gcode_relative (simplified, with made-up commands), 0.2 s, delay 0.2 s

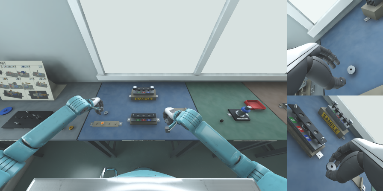R 398 -144 68, 0 0 -100, 98 21 0, 19, tips 15 28 124, 24 63 126, 6 61 125. L 479 292 62, 0 0 -100, -99 -15 0, 37, tips 15 -21 124, 24 -72 125, 6 -72 125. Base. Head 0 48. Camera 118 0 607, 67 0 -74, 0 -100 0

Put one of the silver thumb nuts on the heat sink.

T1 G91 G1 X13.7 Y24.7 Z3.7 A0.0 B0.1 C1.3 S3.9
T1 M100 (thumb) -0.1 1.2 -0.5
T2 G91 G1 X0.0 Y0.0 Z0.0 A0.0 B0.0 C0.0 S36.1
